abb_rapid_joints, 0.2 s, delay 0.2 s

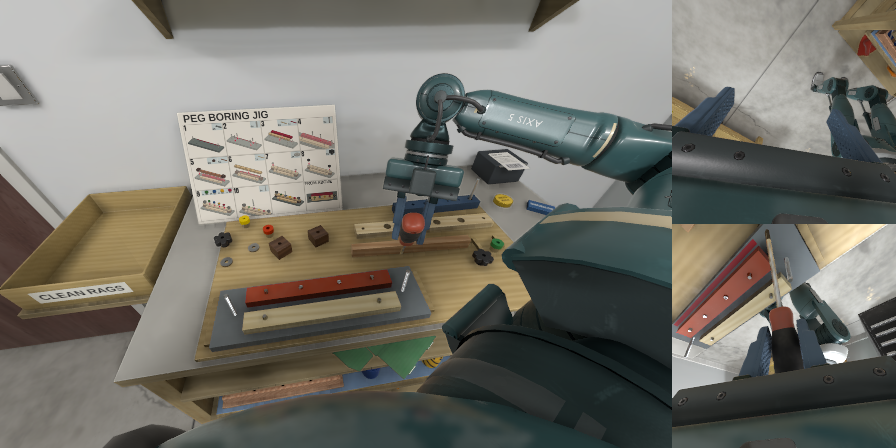R joints 95 91 -86 122 -62 99 -93, 282 -336 192, -23 32 -92, -79 -61 -1, 30. L joints 47 114 -32 108 111 -101 4, 271 513 289, 0 0 -100, 0 -100 0, 110. Torso joints 426. Base. Head -36 42. Camera 97 -49 501, 60 -44 -67, -59 -81 0
T_ROB_R: MoveAbsJ [94.8,90.6,-86.2,121.6,-62.2,98.8,-93.4], vmax, fine, tool0;
T_ROB_R: g_MoveTo 30.4;
T_ROB_L: MoveAbsJ [47.1,113.6,-32.0,107.6,110.8,-101.3,4.4], vmax, fine, tool0;
T_ROB_L: g_MoveTo 110.0;
Set_torso [426.0];
Set_base [0.0,0.0,0.0];
Set_head [-35.9,41.9];

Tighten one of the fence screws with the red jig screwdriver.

T_ROB_R: MoveAbsJ [91.6,66.1,-87.0,101.0,-47.2,108.4,-105.3], vmax, fine, tool0;
T_ROB_R: g_MoveTo 0.4;
T_ROB_L: MoveAbsJ [47.2,113.6,-32.0,107.6,110.8,-101.2,4.4], vmax, fine, tool0;
Set_base [-0.2,-0.1,0.0];
